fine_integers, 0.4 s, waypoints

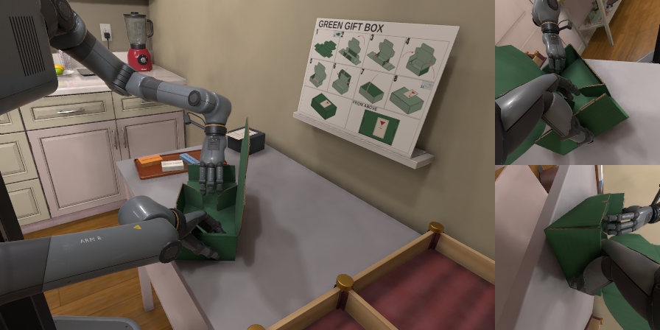R 505 -45 27, 69 -2 -72, -2 100 -4, 4, tips 17 33 124, 24 53 125, 6 54 124, -13 53 121. L 467 194 74, 0 10 -99, -2 99 10, 78, tips 17 2 123, 28 -92 125, 6 -93 125, -17 -93 121. Base. Camera 559 -601 529, 2 89 -45, 100 0 4
50539,-4526,2688,-399,23766,-410,376,1693,3317,12365,2402,5308,12466,560,5378,12363,-1311,5306,12089,46653,19350,7386,-288,31364,1582,7839,1665,234,12306,2774,-9245,12466,560,-9265,12454,-1670,-9281,12108,0,0,0

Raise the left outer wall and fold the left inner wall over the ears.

50458,-4284,2761,-391,23764,-361,0,2183,6260,11147,2315,3753,11777,560,4903,12121,-1318,4804,11872,46640,15638,9602,-307,31369,-871,6301,1684,-307,12384,2744,-9264,12457,560,-9124,12454,-1660,-9161,12104,-3,0,0
